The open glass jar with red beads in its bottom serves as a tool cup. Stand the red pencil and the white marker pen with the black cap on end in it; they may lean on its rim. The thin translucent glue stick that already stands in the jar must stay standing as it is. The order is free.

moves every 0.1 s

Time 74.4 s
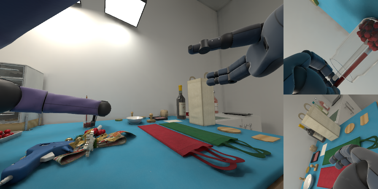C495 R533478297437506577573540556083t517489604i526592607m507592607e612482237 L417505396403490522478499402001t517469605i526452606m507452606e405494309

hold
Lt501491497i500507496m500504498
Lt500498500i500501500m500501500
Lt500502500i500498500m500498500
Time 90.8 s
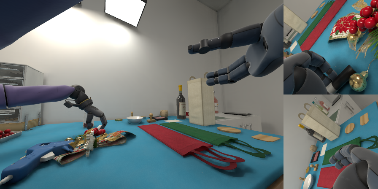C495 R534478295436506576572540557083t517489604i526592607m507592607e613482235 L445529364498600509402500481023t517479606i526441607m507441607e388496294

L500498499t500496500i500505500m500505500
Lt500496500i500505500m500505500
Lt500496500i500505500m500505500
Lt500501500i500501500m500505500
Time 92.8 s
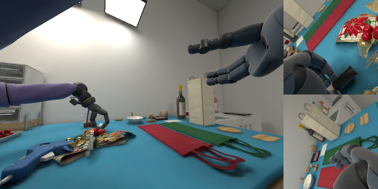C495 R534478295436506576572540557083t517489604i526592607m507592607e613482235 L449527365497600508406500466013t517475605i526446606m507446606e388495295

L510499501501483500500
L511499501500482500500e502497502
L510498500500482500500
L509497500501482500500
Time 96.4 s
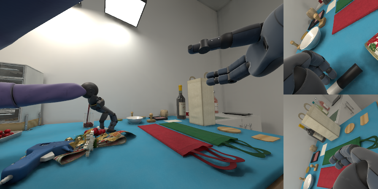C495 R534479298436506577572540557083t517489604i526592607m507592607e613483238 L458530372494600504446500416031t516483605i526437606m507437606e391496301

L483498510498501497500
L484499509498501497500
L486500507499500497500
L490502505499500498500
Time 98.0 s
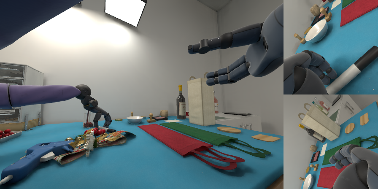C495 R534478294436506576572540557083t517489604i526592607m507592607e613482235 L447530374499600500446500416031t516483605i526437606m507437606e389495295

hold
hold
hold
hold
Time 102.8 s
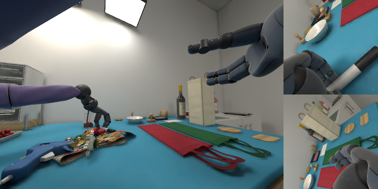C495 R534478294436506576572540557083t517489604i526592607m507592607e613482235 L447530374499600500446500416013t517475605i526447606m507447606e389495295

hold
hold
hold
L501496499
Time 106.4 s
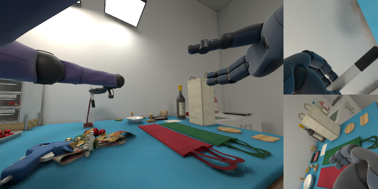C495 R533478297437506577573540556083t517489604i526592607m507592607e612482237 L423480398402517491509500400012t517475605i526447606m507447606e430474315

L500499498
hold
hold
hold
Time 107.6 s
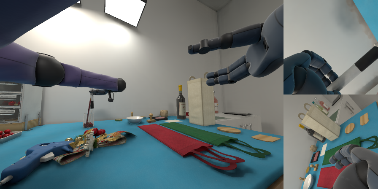C495 R533481300436506576572540557083t517489604i526592607m507592607e613485240 L423485396401505488512499401012t516475605i526447606m507447606e428478316

L503520494499499507500
L502521497
L502520498500500501500
L501516498499500501500
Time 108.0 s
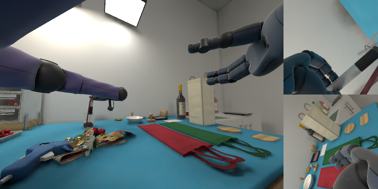C495 R533478294436506577572540557083t517489604i526592607m507592607e613482235 L425491391401498488512499401012t516475605i526447606m507447606e430480311

L500509498
hold
hold
hold
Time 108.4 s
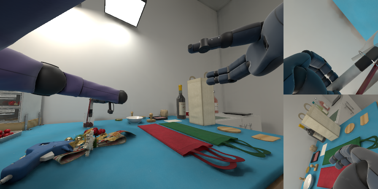C495 R533478294436506576572540557083t517489604i526592607m507592607e613482235 L425494391401497488512498401012t516475605i526447606m507447606e431481311

hold
hold
hold
hold
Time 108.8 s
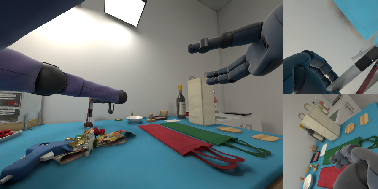C495 R533478294436506576572540557083t517489604i526592607m507592607e613482235 L425494391401497488512498401012t516475605i526447606m507447606e431481311

hold
hold
hold
hold
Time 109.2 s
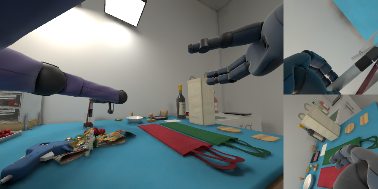C495 R533478294436506576572540557083t517489604i526592607m507592607e613482235 L425494391401497488512498401012t516475605i526447606m507447606e431481311

hold
hold
hold
hold
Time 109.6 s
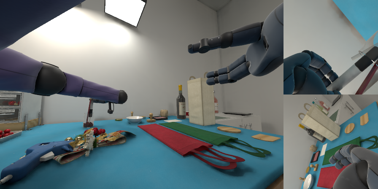C495 R533478294436506576572540557083t517489604i526592607m507592607e613482235 L425494391401497488512498401012t516475605i526447606m507447606e431481311

hold
L500503498
L500508498
L500511498
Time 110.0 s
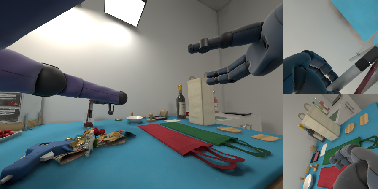C495 R533478294436506576572540557083t517489604i526592607m507592607e613482235 L425496391401497488512498401012t516475605i526447606m507447606e431482311

L500511498
L500510498
L500509497
hold
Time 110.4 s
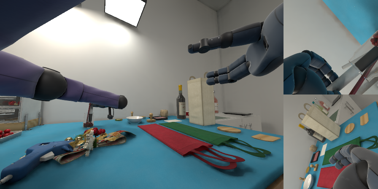C495 R533478294436506577572540557083t517489604i526592607m507592607e613482235 L425501390401497488512498401012t516475605i526447606m507447606e431485311

L500500498
hold
hold
hold
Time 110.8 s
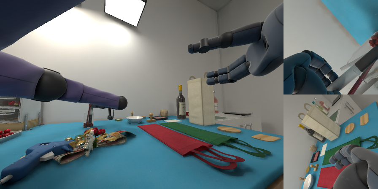C495 R533478294436506576572540557083t517489604i526592607m507592607e613482235 L425501390401497488512498401012t516475605i526447606m507447606e432485311

hold
hold
hold
hold
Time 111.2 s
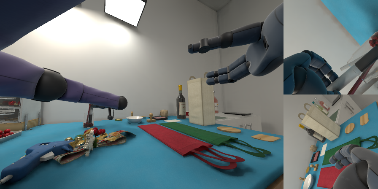C495 R533478294436506576572540557083t517489604i526592607m507592607e613482235 L426501390401497488512498401012t516475605i526447606m507447606e432485311

hold
hold
hold
hold
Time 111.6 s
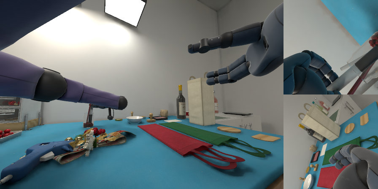C495 R533478294436506576572540557083t517489604i526592607m507592607e613482235 L426501390401497488512498401012t516475605i526447606m507447606e432485311

hold
hold
hold
hold
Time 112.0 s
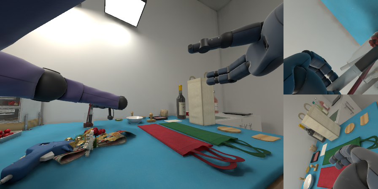C495 R533478294436506576572540557083t517489604i526592607m507592607e613482235 L426501390401497488512498401012t516475605i526447606m507447606e432485311

hold
hold
hold
hold
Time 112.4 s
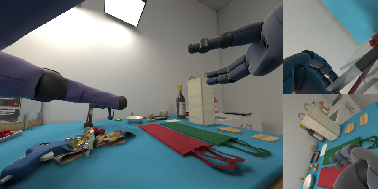C495 R533478294436506576572540557083t517489604i526592607m507592607e613482235 L426501390401497488512498401012t516475605i526447606m507447606e432485311

hold
hold
hold
hold
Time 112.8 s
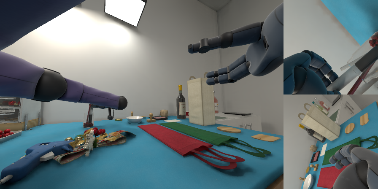C495 R533478294436506576572540557083t517489604i526592607m507592607e613482235 L426501390401497488512498401012t516475605i526447606m507447606e432485311

hold
hold
hold
hold
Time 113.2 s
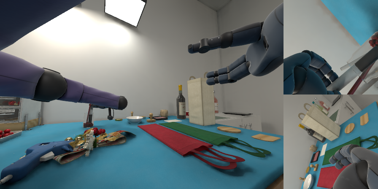C495 R533478294436506576572540557083t517489604i526592607m507592607e613482235 L426501390401497488512498401012t516475605i526447606m507447606e432485311

hold
hold
hold
hold
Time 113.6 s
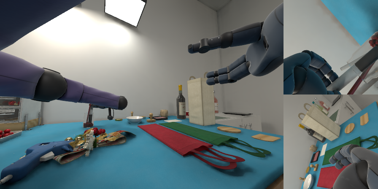C495 R533478294436506576572540557083t517489604i526592607m507592607e613482235 L426501390401497488512498401012t516475605i526447606m507447606e432485311

hold
hold
hold
hold
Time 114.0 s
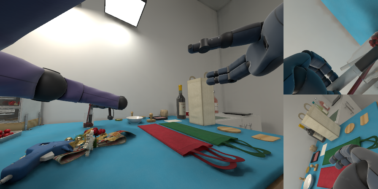C495 R533478294436506576572540557083t517489604i526592607m507592607e613482235 L426501390401497488512498401012t516475605i526447606m507447606e432485311

hold
hold
hold
hold
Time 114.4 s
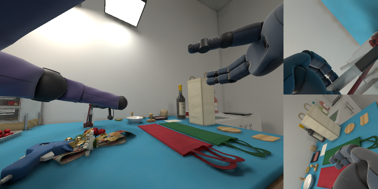C495 R533478294436506576572540557083t517489604i526592607m507592607e613482235 L426501390401497488512498401012t516475605i526447606m507447606e432485311

hold
hold
hold
hold
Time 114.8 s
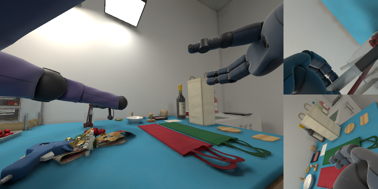C495 R533478294436506576572540557083t517489604i526592607m507592607e613482235 L426501390401497488512498401012t516475605i526447606m507447606e432485311

hold
hold
hold
hold
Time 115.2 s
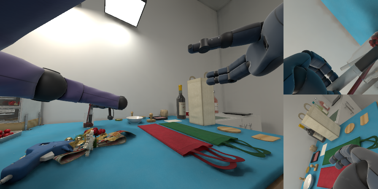C495 R533478294436506576572540557083t517489604i526592607m507592607e613482235 L426501390401497488512498401012t516475605i526447606m507447606e432485311

hold
hold
Lt501490497i500507498m500504499
Lt500498500i500501500m500501500
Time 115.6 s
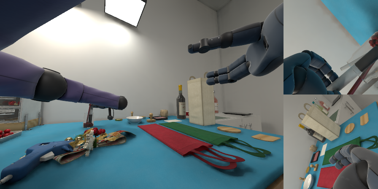C495 R533478294436506576572540557083t517489604i526592607m507592607e613482235 L426501390401497488512498401013t516475605i526447606m507447606e432485311

Lt500502500i500498500m500498500
Lt500504500i500496500m500496500
Lt500505500i500495500m500495500
hold
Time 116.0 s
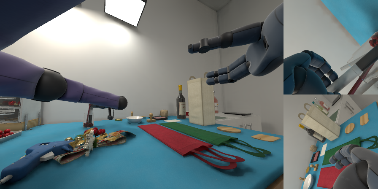C495 R533478294436506576572540557083t517489604i526592607m507592607e613482235 L426501390401497488512498401020t516479605i526443607m507443607e432485311

Lt500502500i500497500m500497500
Li500498500m500498500
hold
hold
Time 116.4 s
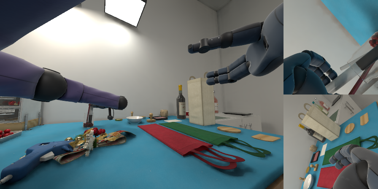C495 R533478294436506576572540557083t517489604i526592607m507592607e613482235 L426501390401497488512498401025t516480605i526440607m507440607e432485311

hold
hold
hold
hold
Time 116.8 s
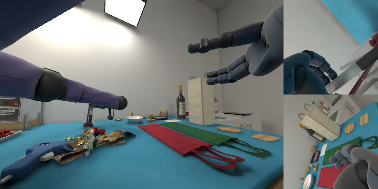C495 R533478294436506576572540557083t517489604i526592607m507592607e613482235 L426501390401497488512498401025t516480605i526440607m507440607e432485311

L502497499
L509495500
L517492500
L523489500
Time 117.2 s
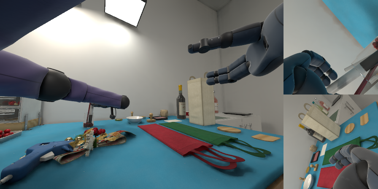C495 R534478294436506577572540557083t517489604i526592607m507592607e613482235 L429500391401497488512498401025t516480605i526440607m507440607e436485311

L526485498
L527480496
L524477494
L520476491
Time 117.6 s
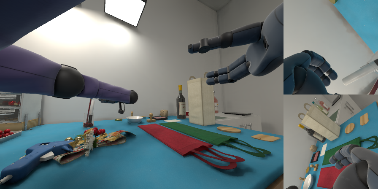C495 R534478294436506577572540557083t517489604i526592607m507592607e613482235 L441493390401497488512498401025t516480605i526440607m507440607e446483311

L516477490
L513479491
L510484492
L505490494
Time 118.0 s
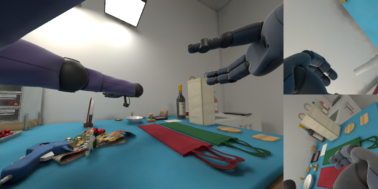C495 R534478294436506576572540557083t517489604i526592607m507592607e613482235 L447485387401497488512498401025t516480605i526440607m507440607e449479310

hold
hold
hold
L499499498
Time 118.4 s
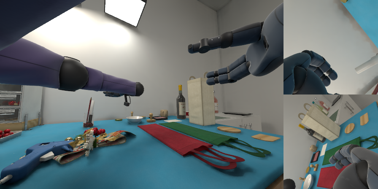C495 R534478294436506576572540557083t517489604i526592607m507592607e613482235 L447484387401497488512498401025t516480605i526440607m507440607e449478310

hold
hold
hold
hold
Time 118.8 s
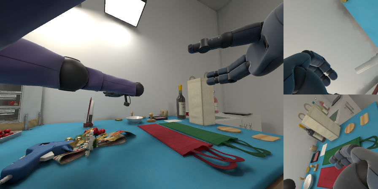C495 R534478294436506577572540557083t517489604i526592607m507592607e613482235 L447484387401497488512498401025t516480605i526440607m507440607e449478310

hold
hold
hold
hold
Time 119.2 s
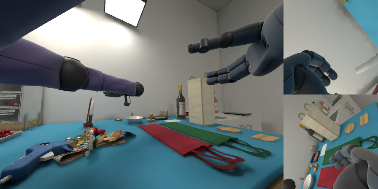C495 R533478294436506576572540557083t517489604i526592607m507592607e613482235 L447484387401497488512498401025t516480605i526440607m507440607e449478310

hold
hold
hold
hold
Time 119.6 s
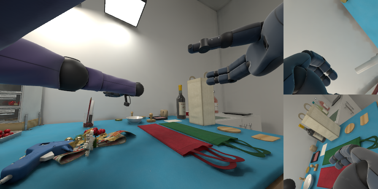C495 R533478294436506576572540557083t517489604i526592607m507592607e613482235 L447484387401497488512498401025t516480605i526440607m507440607e449478310

hold
hold
hold
hold
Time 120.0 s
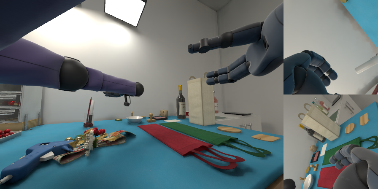C495 R533478294436506576572540557083t517489604i526592607m507592607e613482235 L447484387401497488512498401025t516480605i526440607m507440607e449478310

done
